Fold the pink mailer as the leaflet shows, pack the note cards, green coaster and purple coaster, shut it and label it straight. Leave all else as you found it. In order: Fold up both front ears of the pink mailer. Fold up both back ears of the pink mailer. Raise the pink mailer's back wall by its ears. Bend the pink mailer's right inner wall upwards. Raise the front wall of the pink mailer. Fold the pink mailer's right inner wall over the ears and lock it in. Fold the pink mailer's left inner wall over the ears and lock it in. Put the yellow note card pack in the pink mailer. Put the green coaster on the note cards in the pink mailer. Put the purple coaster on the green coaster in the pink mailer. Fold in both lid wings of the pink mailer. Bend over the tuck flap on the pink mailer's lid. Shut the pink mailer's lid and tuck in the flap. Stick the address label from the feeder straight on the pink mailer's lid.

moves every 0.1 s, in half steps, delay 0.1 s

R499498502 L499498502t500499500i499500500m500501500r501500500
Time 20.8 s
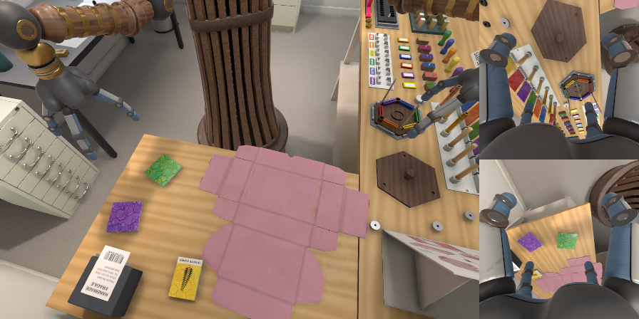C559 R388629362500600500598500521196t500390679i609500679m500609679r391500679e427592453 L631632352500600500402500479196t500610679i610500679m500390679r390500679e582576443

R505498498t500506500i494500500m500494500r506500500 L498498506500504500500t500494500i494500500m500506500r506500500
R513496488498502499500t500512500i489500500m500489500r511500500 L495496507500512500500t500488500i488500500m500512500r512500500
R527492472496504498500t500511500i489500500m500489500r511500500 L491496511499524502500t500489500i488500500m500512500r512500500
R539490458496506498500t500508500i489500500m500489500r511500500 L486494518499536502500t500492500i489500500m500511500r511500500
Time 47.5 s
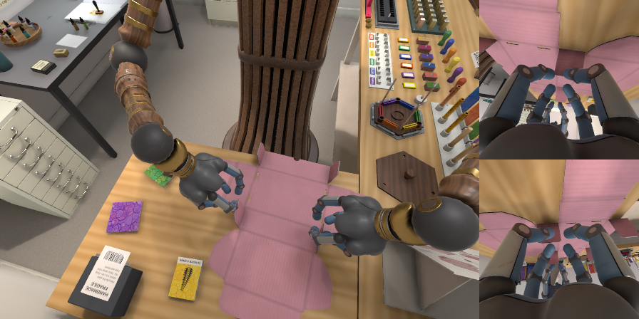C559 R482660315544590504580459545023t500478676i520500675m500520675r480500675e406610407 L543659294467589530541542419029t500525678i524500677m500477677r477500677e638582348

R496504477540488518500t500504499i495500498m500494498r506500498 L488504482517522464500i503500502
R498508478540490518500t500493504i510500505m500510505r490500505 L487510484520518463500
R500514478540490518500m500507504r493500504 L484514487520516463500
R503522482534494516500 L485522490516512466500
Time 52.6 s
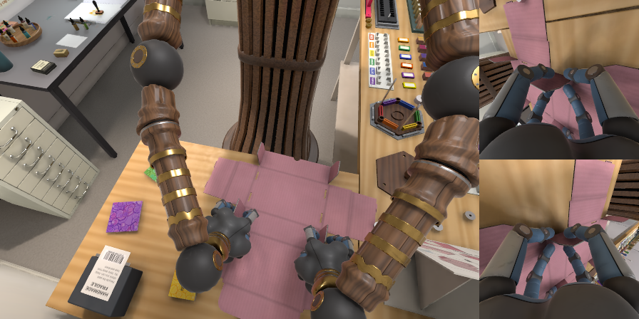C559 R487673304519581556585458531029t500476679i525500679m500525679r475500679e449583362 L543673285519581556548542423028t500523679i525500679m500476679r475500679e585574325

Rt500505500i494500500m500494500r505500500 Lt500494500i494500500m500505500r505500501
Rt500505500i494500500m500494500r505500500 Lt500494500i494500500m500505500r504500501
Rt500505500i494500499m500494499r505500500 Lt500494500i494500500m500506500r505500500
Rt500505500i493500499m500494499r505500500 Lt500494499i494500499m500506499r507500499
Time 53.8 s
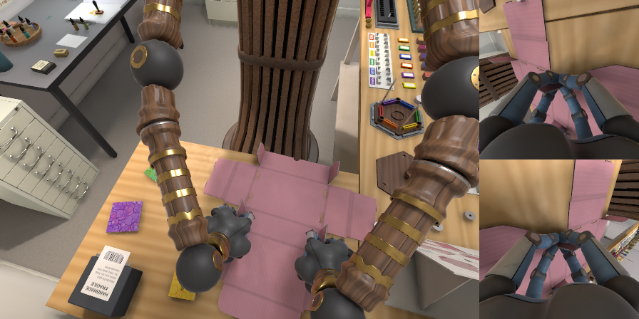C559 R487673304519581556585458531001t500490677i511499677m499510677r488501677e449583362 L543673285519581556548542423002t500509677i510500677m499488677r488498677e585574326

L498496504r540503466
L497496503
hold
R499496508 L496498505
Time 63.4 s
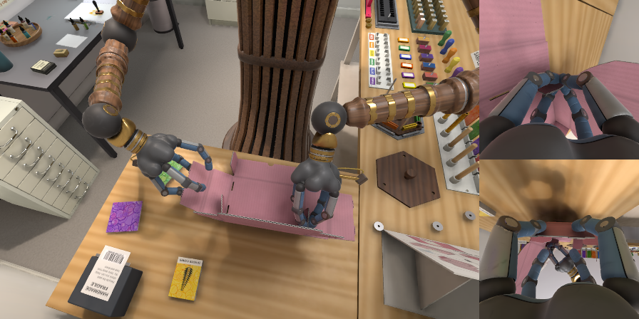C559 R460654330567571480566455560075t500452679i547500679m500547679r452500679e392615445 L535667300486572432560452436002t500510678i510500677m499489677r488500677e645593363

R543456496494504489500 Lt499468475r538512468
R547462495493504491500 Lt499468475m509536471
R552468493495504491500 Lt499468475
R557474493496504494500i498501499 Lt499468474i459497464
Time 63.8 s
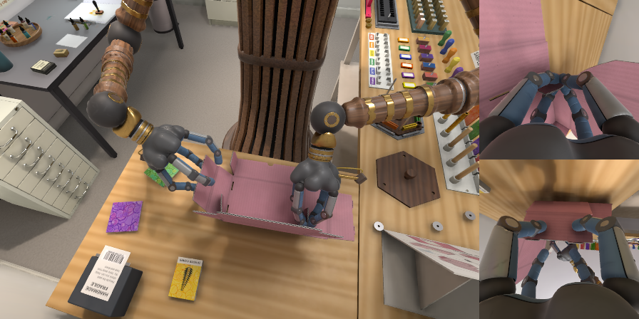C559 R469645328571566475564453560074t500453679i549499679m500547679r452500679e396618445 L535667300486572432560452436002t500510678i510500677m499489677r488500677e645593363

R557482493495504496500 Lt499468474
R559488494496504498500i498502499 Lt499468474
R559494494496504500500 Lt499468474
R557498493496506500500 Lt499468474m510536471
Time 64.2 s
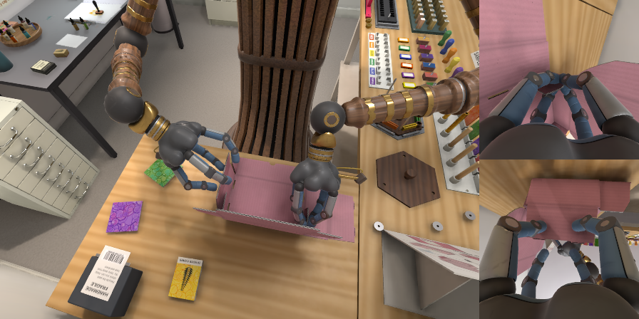C559 R482641326572564472565453560074t500453679i548500679m500547679r452500679e400621442 L535667300486572432559452436002t500510678i510500677m499489677r488500677e645593363

R554506494496506498500 Lt498468474
R550514494496504498500 Lt498467474
R545522495 Lt498467474
R540530497 Lt498467474
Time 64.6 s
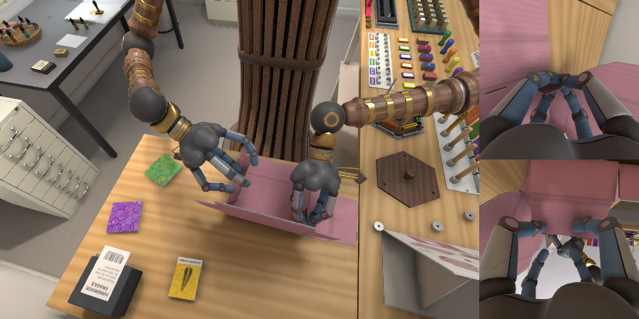C559 R493643324571563468567454559074t500453679i547501678m500547679r452500679e406624440 L535667300486572432559451436001t500510678i510501677m500489677r488500677e645593362

R531536498i499499501 L499500502500500500500t498468474i459497464
R524534499 Lt498467474
R515526500i502499502 Lt498467474
R509516499 Lt498467474
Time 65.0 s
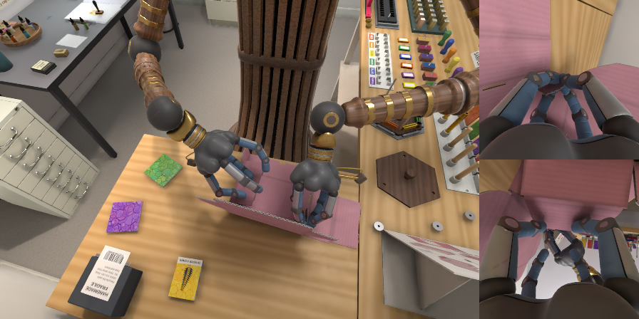C559 R499650323571563468567455559074t500453679i544500678m500547679r452500679e410626440 L535667300486572432559451436001t500510678i510501677m500489677r488500677e645593362

Ri504499501 Lt498467474m510535472
Lt498467474
Ri505499501 Lt498467474
Lt498467474
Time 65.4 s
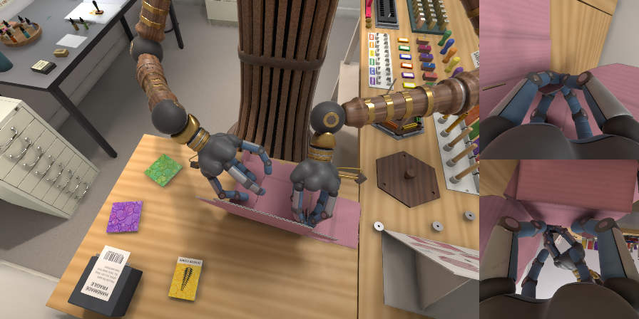C559 R500652323571563468567455559074t500453679i544500678m500547679r452500679e410627440 L535667300486572432559451436002t500510678i510501677m500489677r488500677e645593362

R500496506500504500500t500505500i497500501m500495500r505500500 Lt498467474
R500486515500508500500t500511500i491500501m500490500r510500500 Lt498467474
R496474526500512500500t500512500i489500501m500488500r512500500 Lt498467474
R484462539502516501500t500513500i488500500m500488500r512500500 Lt498467474
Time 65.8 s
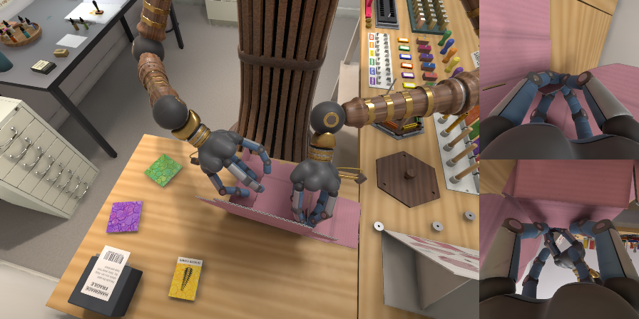C559 R500649326569563464570454555056t500463679i536500679m500539679r461500679e411628444 L535667300486572432559451436002t500510678i510501677m500489677r488500677e645593362

R466462542503516499500t500506500i495500500m500489500r511500500 Lt498467474r538513468
R443472539501510498500t500505500i495500500m500495500r505500500 Lt498467474
R426486534t500501500i499500500 Lt498467474
R415500533502500501500t500507497i491500496m500492496r508500496 Lt498467473
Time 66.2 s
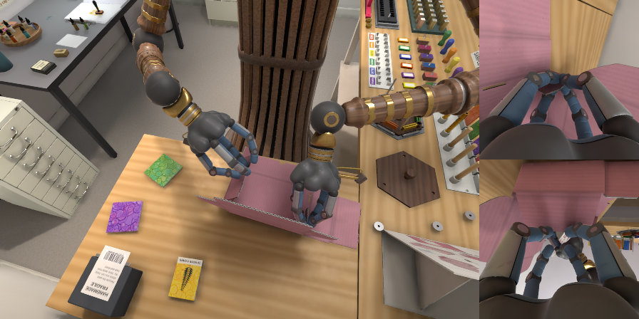C559 R489643334566563459574454548039t500471679i528500679m500530679r470500679e406626457 L535667300486572432559451436002t500510678i510501677m500489677r488500677e645593362

R414508536501500503500t500513494i483500492m500482492r518500492 Lt498467474
R415510543501502507500t500516492i479500489m500479489r521500489 Lt498467474
R428502555501502513500t500510495i486500493m500486493r514500493e465472559 Lt498467474
R456486566501504518500t500489505i515500507m500513507r487500507e465468555 Lt498467474
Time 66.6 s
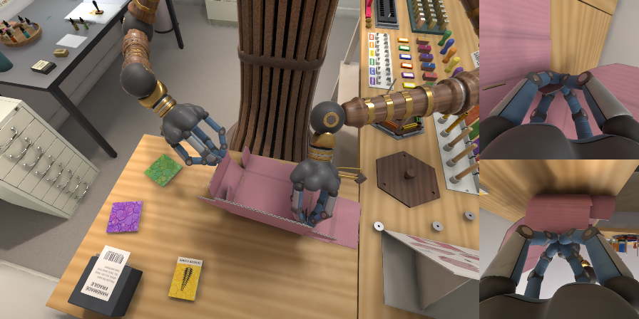C559 R471645343562567458578458547006t500486672i510500670m500512670r488500670e397620470 L535667300486572432559451436002t500510678i510501677m500489677r488500677e645593362

R492476572502504522500t500486507m500516509e448452537 Lt498467474m511535473
R529480577501506529500e440446510 Lt498467474
R557492566501506535500e459468474 Lt498467474
R566508544499506539500e499510439 Lt498467473i460497465m511535472
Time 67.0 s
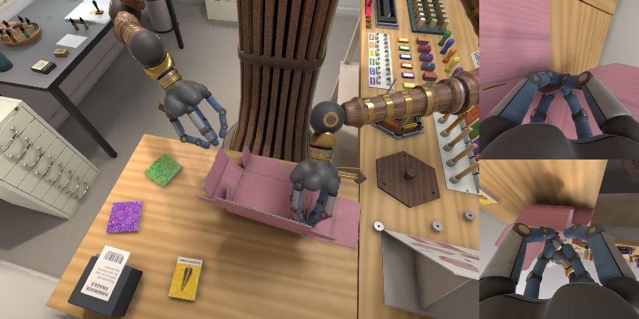C559 R474642358544578456587475543035t500472679i527500678m500527679r473500678e387611474 L535667300486572432559451436002t500510678i510501677m500489677r488500677e645593362

R564520522498508542500m500501500e537542416 Lt498467473
R559526504497508544500i500500501e560556401 Lt498467473
R552528493496506546500e573556394 Lt498467473
R548530489497506544500e584554400 Lt498467473
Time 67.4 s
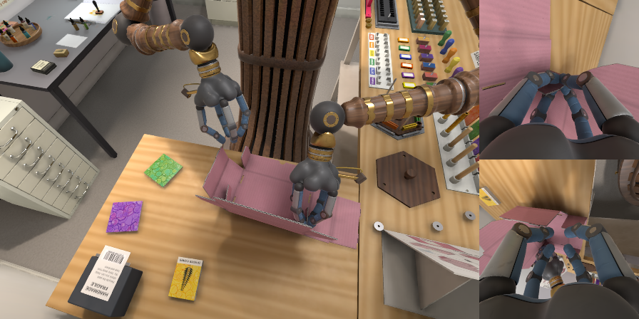C559 R485647360515586452592505538036t500472679i528500679m500528679r473500679e398621455 L535667300486572432559451436002t500510678i510501677m500489677r488500677e645593362

R540526492498506536500 Lt498467473r538514468
R530520495498506527500 Lt498467473
R516512498498502516500 Lt498467473
Lt498467473
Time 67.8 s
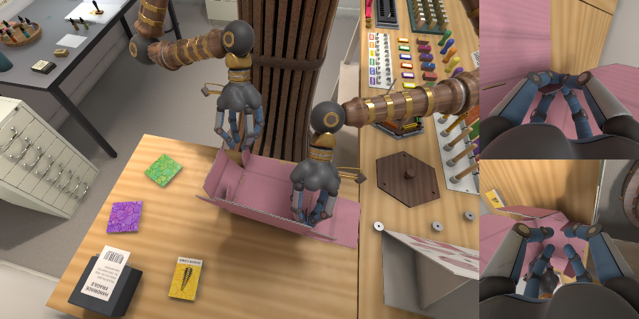C559 R491652358496587450591524535036t500472679i528500679m500528679r473500679e410627443 L535667300486572432559451436002t500510678i510501677m500489677r488500677e645593362

R499500502500500500500 L500500500t498467473
Lt498467473m511534473
R499500502 Lt498467473
R501506503497502503500 Lt498467473
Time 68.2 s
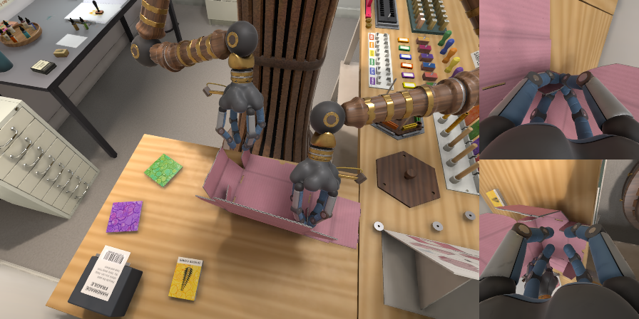C559 R491652358496587450591524535036t500472679i528500679m500528679r473500679e410627443 L535667300486572432559451436002t500510678i510501677m500489677r488500677e645593362

R503514503491502507500 Lt498467473
R507526505483502510500 Lt498467473
R509536506476504512500 Lt498467473
R508544507471504512500e487492499 Lt498467473m512534473
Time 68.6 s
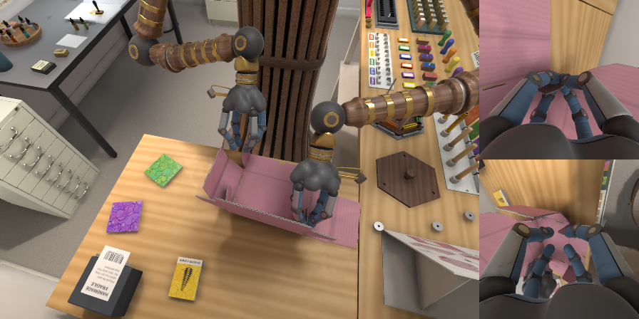C559 R492657358488580441589535529036t500472679i528500679m500528679r473500679e408626441 L535667300486572433559451436002t500510678i510501677m500489677r488500677e645593362

R506542507470504509500e489494500 Lt498467473
R502532505477502508500e493496497 Lt498467473
R503518503485500505500 Lt498467473
R502508501 Lt498467473i460496465
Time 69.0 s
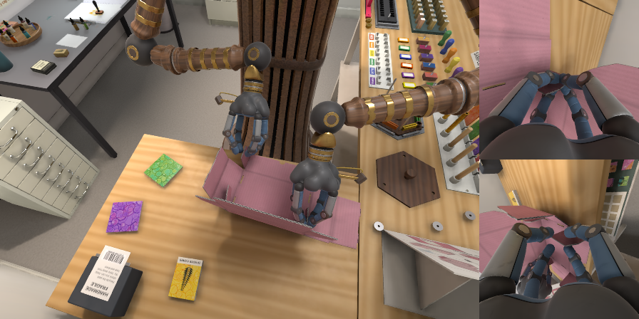C559 R493664358483567428587544520036t500472679i528500679m500528679r473500679e407625441 L535667300486572433559451436002t500510678i510501677m500489677r488500677e645593362

Lt498467473
Lt498467473
Lt498467473
Lt498467473r538515468
Rt500501500i499500500m500499500 Lt498467473
R499502502499500502500t500505500i494500500m500495500r504500500 Lt498467473
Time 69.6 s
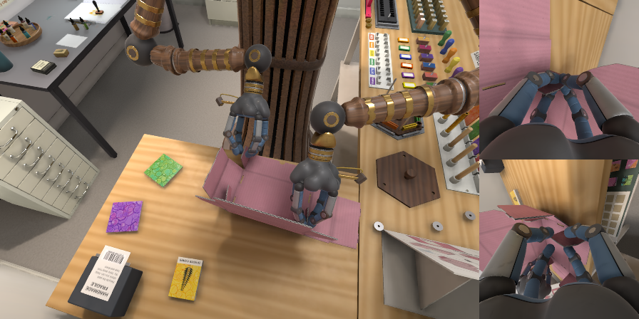C559 R493664358483567428587544520036t500472679i528500679m500528679r473500679e407625441 L535667300486572433559451436002t500510678i510501677m500489677r488500677e645593362

R501506503500500504500 Lt498467473
R502510501502500505500t500505500i494500500m500495500r505500500 Lt498467473
R502512501501500507500t500505500i494500500m500494500r505500500 Lt498467473
R504510502t500505500i494500500m500494500r505500500 Lt498467473
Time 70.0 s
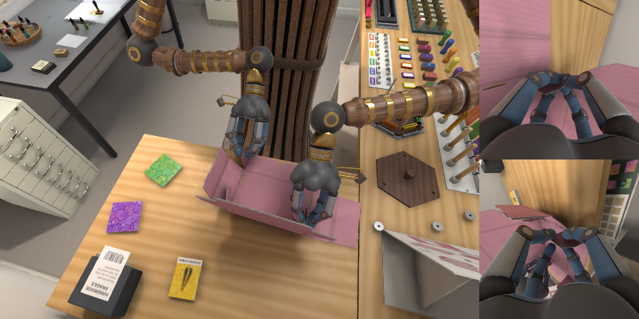C559 R493666358480567428585548521023t500479679i521500680m500522679r478500679e408626440 L535667300486572433559451436002t500510678i510501677m500489677r488500677e645593362

R502504501501500503500t500505500i494500500m500494500r505500500 Lt498467473
R499500502t500505500i493500499m500494499r505500500 Lt498466473
R499500502t500505500i493500499m500494499r505500500 Lt498466473
Rt500505500i494500500m500494500r506500500 Lt498466472
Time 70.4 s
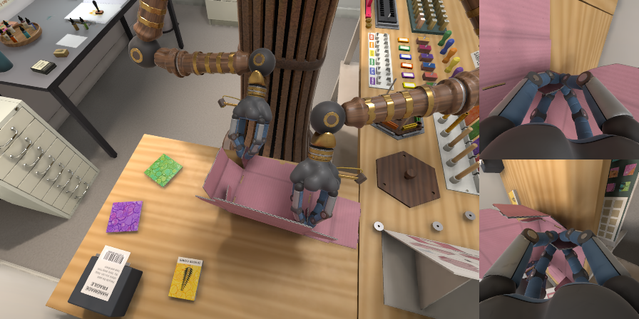C559 R494667358479567429585549521011t500485679i514500679m500515679r483500679e409626439 L535667300486572432559451436002t500510678i510501677m500489677r488500677e645593362

Rt500506500i499500500m501500500r506500500 Lt498466472
Rt500502499i497500499m501498499r502500499 Lt498466472
Rt500514491i478500486m501479487r520500487 Lt498466473
Rt500525482i462500471m501462472r535499473 Lt498466473
